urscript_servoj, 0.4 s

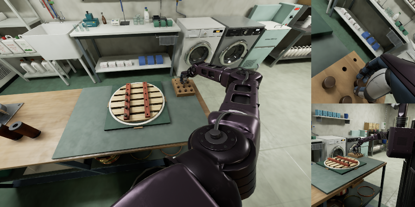R joints 56 80 -75 64 89 -33 6, 463 -587 59, 0 0 -100, 94 -35 0, 14, tips 12 25 104, 20 51 106, 5 52 105, -9 34 55, -18 33 50. Torso joints 635. Base. Head -38 52. Camera 110 -51 569, 49 -38 -78, -62 -78 0
servoj([0.9690, 1.3959, -1.3132, 1.1178, 1.5598, -0.5807, 0.1025])
rq_move(211)
set_thumb([0.012, 0.025, 0.104])
set_index([0.020, 0.051, 0.106])
set_middle([0.005, 0.052, 0.105])
set_ring([-0.009, 0.034, 0.055])
set_little([-0.018, 0.033, 0.050])
set_torso([0.635])
set_base([0.000, 0.000, 0.0000])
set_head([-0.6682, 0.8996])

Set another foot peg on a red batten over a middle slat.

servoj([0.9922, 1.4192, -1.2989, 1.1478, 1.5413, -0.6183, 0.1162])
rq_move(255)
set_thumb([0.013, 0.032, 0.103])
set_index([0.019, 0.045, 0.105])
set_middle([0.005, 0.049, 0.104])
set_little([-0.018, 0.033, 0.049])
